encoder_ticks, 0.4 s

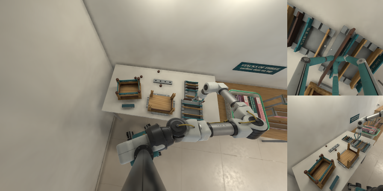R joints 75 113 -103 96 -87 62 10, 217 -643 89, 0 0 -100, -88 47 0, 2, tips 0 -9 199, 4 4 198, -5 4 198. Torso joints 452. Base. Camera 30 -33 1133, 36 -12 -92, -34 -94 -1
2903,3329,877,3139,1058,2759,2165,2,0,-9,199,4,4,198,-5,4,198,452,0,0,2048

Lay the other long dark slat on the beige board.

2919,3366,1055,3236,1059,2945,2239,10,0,7,193,-12,-10,189,10,-7,191,454,0,0,2048
